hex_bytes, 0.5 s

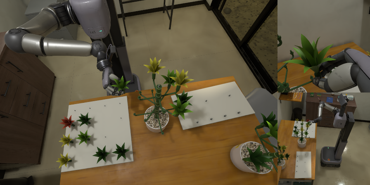R -114 509 284, 75 55 -36, -47 6 -88, 6, tips 11 28 104, 20 46 105, 5 48 105, -9 36 47. Base. Camera 807, -8 88 47, 100 9 0

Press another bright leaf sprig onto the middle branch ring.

96773E8A87BA7F9838FFF800800800800800800800800800800800800800800800
